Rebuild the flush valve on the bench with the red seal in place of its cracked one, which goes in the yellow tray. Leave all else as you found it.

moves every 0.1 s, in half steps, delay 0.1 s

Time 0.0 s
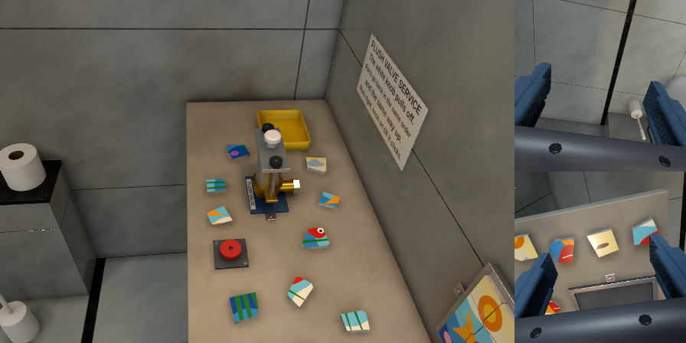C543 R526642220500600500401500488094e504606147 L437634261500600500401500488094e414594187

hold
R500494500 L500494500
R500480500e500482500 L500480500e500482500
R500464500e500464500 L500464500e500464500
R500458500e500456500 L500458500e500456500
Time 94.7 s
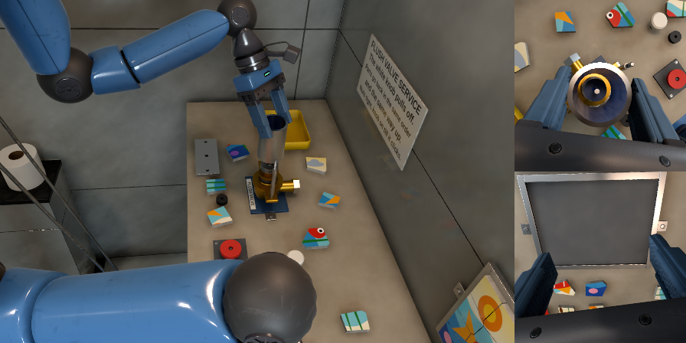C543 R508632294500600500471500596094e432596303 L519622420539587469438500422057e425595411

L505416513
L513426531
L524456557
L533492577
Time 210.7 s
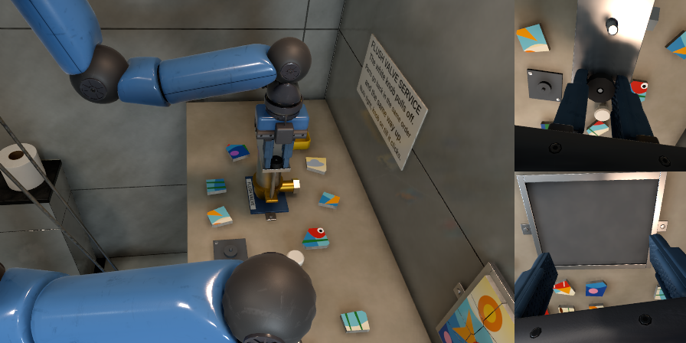C543 R508632294500600500471500596094e432596303 L519640408500600500600500490026e440591406

L500502500500608500500
L500502500500606500500
L500502500500602500500
L500502500500584500500
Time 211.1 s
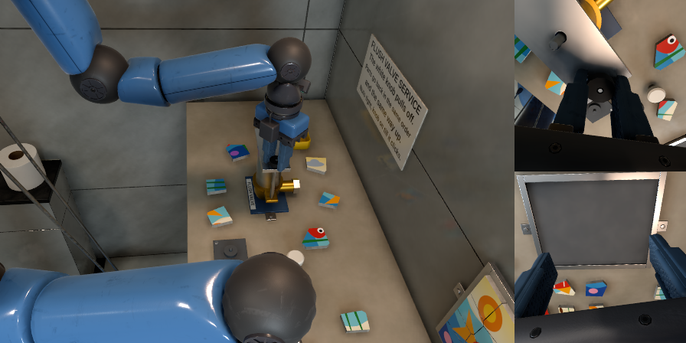C543 R508632294500600500471500596094e432596303 L519640408500600500569500427026e440591406

L500502500500562500510
L500502500500538500500
L500502500500518500500
hold
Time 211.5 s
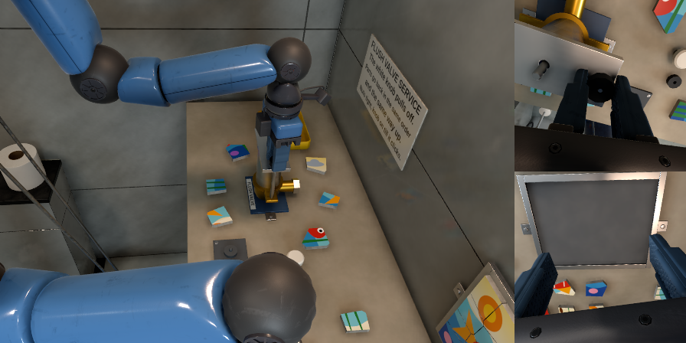C543 R508632294500600500471500596094e432596303 L519640408500600500526500403026e440591406

L500502500500502500500
hold
hold
hold
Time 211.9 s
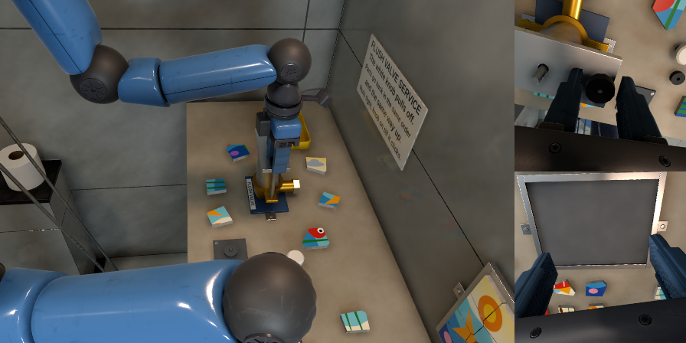C543 R508632294500600500471500596094e432596303 L519640408500600500523500403036e440592406

hold
hold
L500498500500476500500
L500498500500450500500
L500500500500424500500
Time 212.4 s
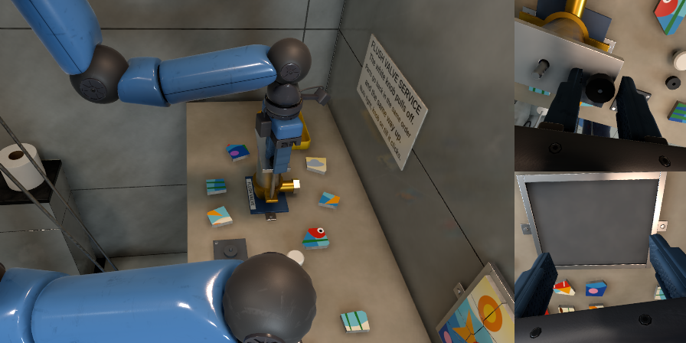C543 R508632294500600500471500596094e432596303 L519640408500600500541500409036e440592406

L500500500500402500500
L500500500500394500500
L500498500500392500500
L500498500500392500500
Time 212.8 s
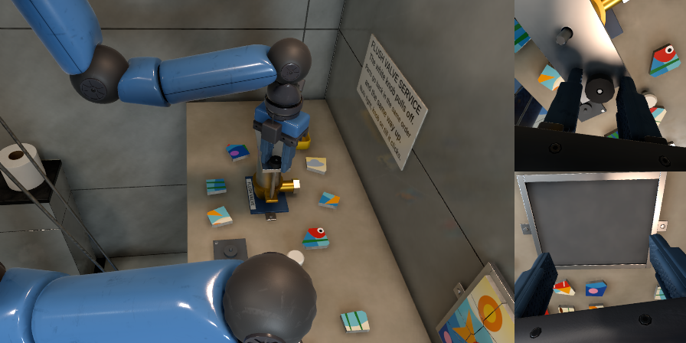C543 R508632294500600500471500596094e432596303 L519640408500600500589500454036e440592406

L500500500500392500500
L500500500500392500500
L498500501500390500500
L498498501500390500500
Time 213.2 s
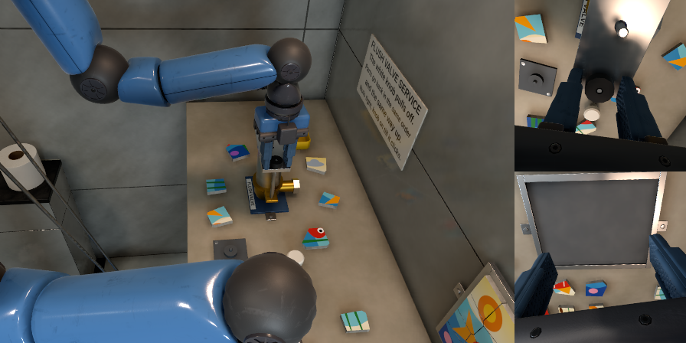C543 R508632294500600500471500596094e432596303 L519640408500600500589500545036e440592406

L500500500500392500500
L500500500500392500500
L500500500500392500500
L500498500500392500500
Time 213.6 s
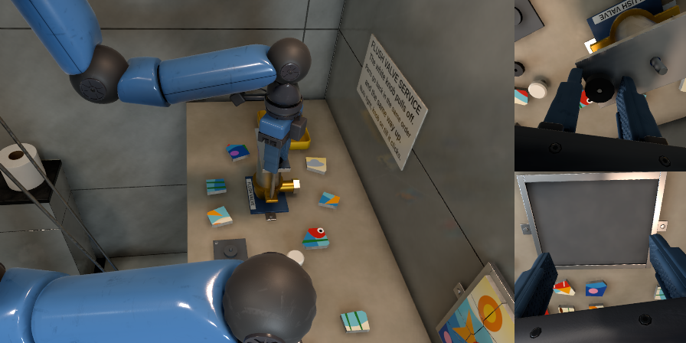C543 R508632294500600500471500596094e432596303 L519640408500600500527500596036e440592406

L500498500500392500500
L500498500500392500500
L500500500500392500500
L500500500500392500500
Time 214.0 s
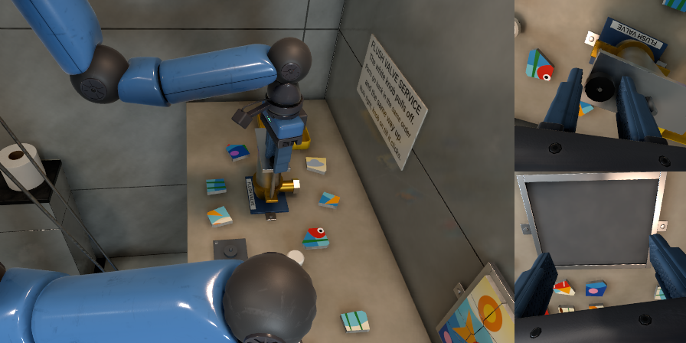C543 R508632294500600500471500596094e432596303 L519640408500600500457500590036e440591406

L500500500500392500500
L500498500499392498500
L500498500499392498500
L498500501500392500500
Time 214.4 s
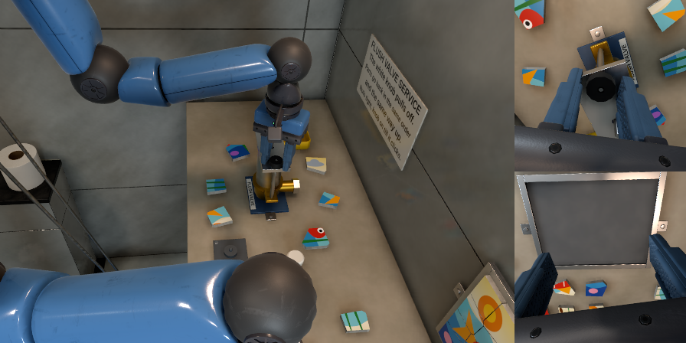C543 R508632294500600500471500596094e432596303 L520640408500600500404500529036e440591406

L498500501500390500500
L500500500500390500500
L499500498500392500500
L499498498500392500500
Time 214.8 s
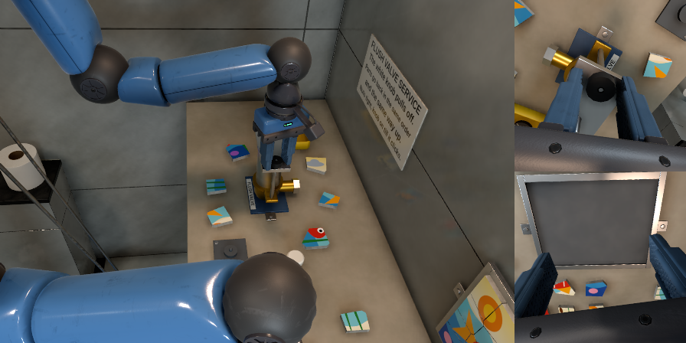C543 R508632294500600500471500596094e432596303 L519640408500600500420500440036e440591406

L500498500500396500500
L500500500500416500500
L500500500500438500480
L500500500500462500500
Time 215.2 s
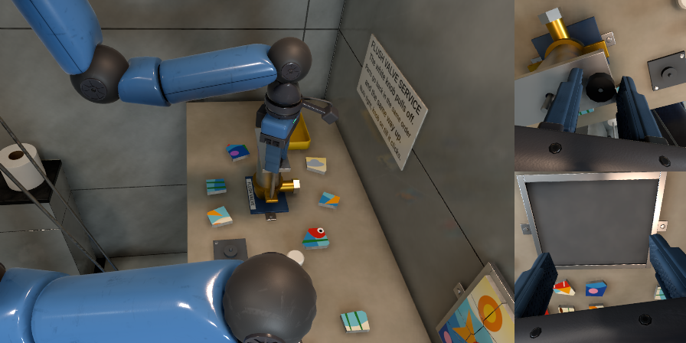C543 R508632294500600500471500596094e432596303 L519640408500600500468500405036e440591406

L500500500500482500500
L500498500500492500500
L500498500
hold
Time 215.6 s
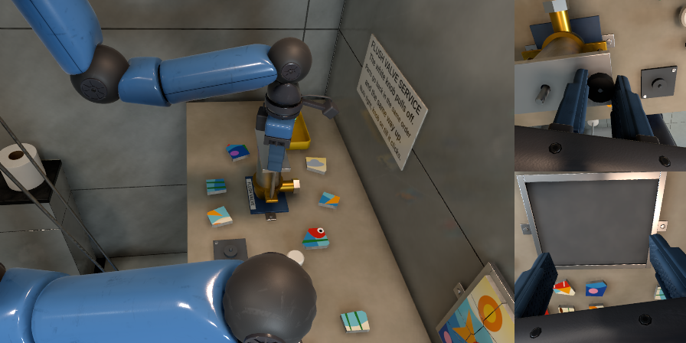C543 R508632294500600500471500596094e432596303 L519640408500600500482500402026e440591406

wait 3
L500498500500522500500
L500498500500548500500
L500498500500574500500
L500498500500592500500
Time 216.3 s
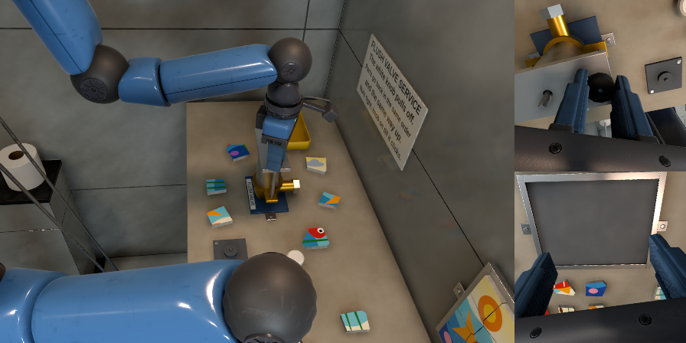C543 R508632294500600500471500596094e432596303 L519640408499600500458500409026e440591406

L500498500499600498500
L500498500499604498500
L500498500500604500500
L500498500500602500500
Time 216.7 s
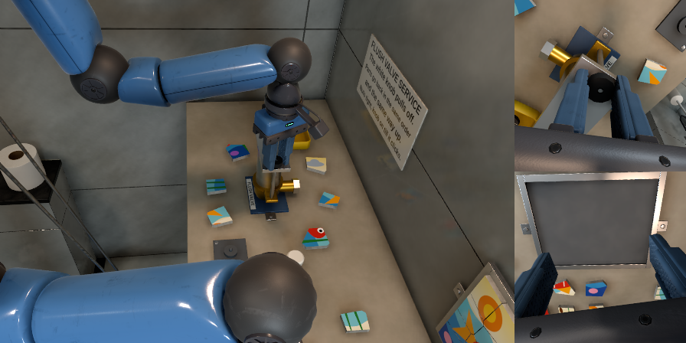C543 R508632294500600500471500596094e432596303 L519640408500600500407500464026e440591406

L500498500500602500500
L500498500500602500500
L500498500500604500500
L500500500500604500500
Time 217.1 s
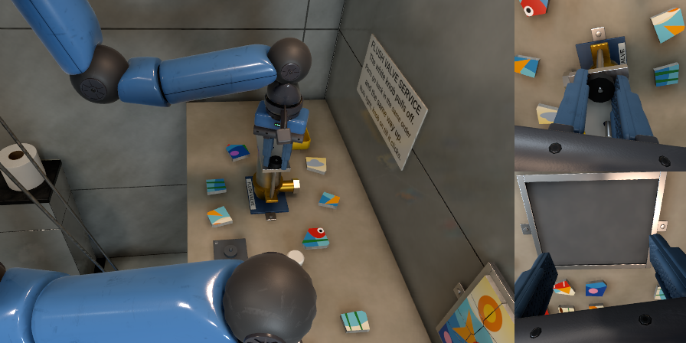C543 R508632294500600500471500596094e432596303 L519640408500600500405500532026e440592406

L500500500500602500500
L500500500500602500500
L500500500500602500500
L500500500500602500500
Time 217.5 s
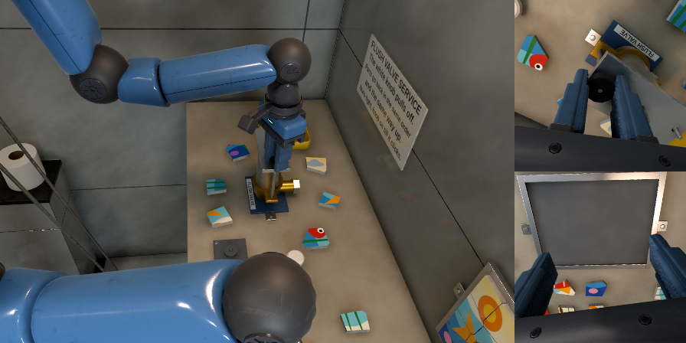C543 R508632294500600500471500596094e432596303 L519640408500600500465500594026e440592406

L500500500500604500500
L500500500500600500500
L500500500500580500500
L500500500500558500510
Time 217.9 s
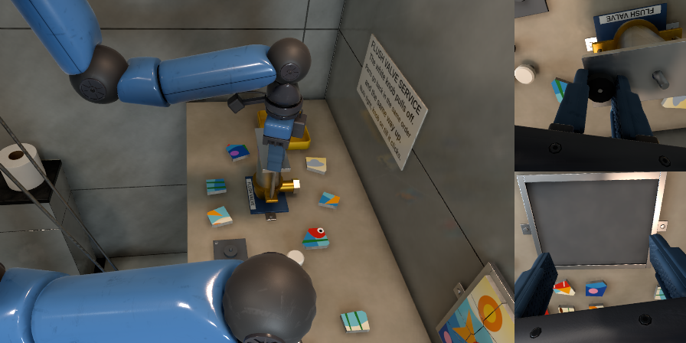C543 R508632294500600500471500596094e432596303 L519640408500600500531500595026e440592406

L500500500500536500500
L500500500500518500500
L500500500500508500500
hold
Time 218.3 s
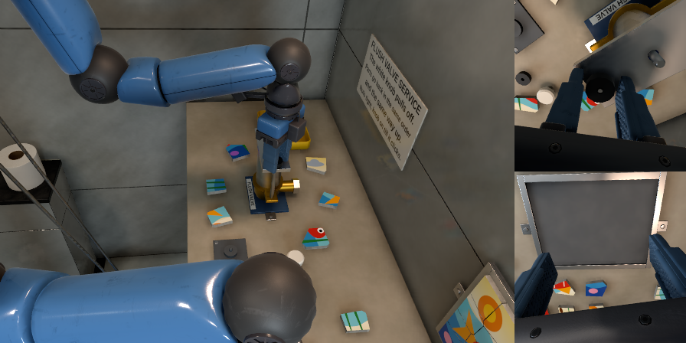C543 R508632294500600500471500596094e432596303 L519640408500600500559500581036e440592406

hold
hold
L500498500
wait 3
L500484500
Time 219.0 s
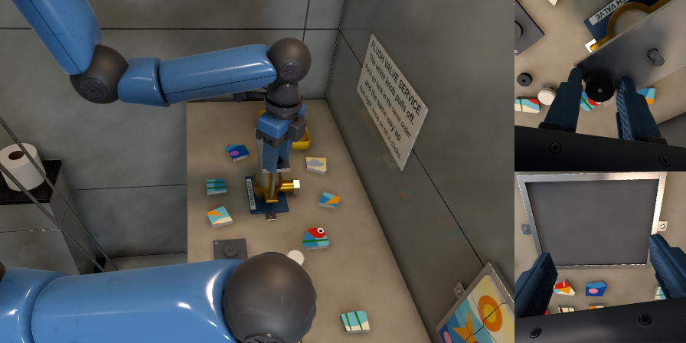C543 R508632294500600500471500596094e432596303 L519640408500600500559500580036e440592406

L500468496500498500510
L499452472500488500500
L499442446500478500500
L499452431500470500500
